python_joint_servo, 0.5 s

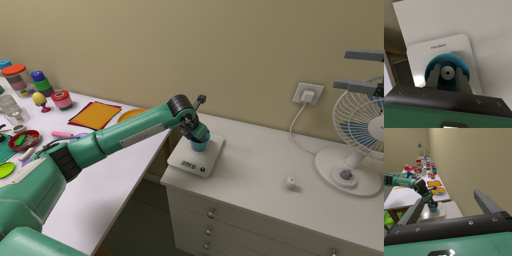R joints 52 32 -17 94 102 -69 132, 675 -166 406, 29 94 -15, 94 -26 22, 110. L joints 50 38 -54 99 -130 78 21, 669 182 63, 40 -19 -90, -45 -89 0, 34. Torso joints 627. Camera 134 27 624, 70 25 -68, 33 -94 0
right.servo_j([0.908, 0.557, -0.291, 1.645, 1.786, -1.210, 2.297])
right.gripper.move(0.110)
left.servo_j([0.869, 0.657, -0.943, 1.727, -2.261, 1.353, 0.375])
left.gripper.move(0.034)
torso.move(0.627)

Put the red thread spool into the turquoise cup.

right.servo_j([0.908, 0.558, -0.290, 1.647, 1.786, -1.209, 2.298])
left.servo_j([0.907, 0.662, -0.928, 1.752, -2.230, 1.404, 0.385])
left.gripper.move(0.033)
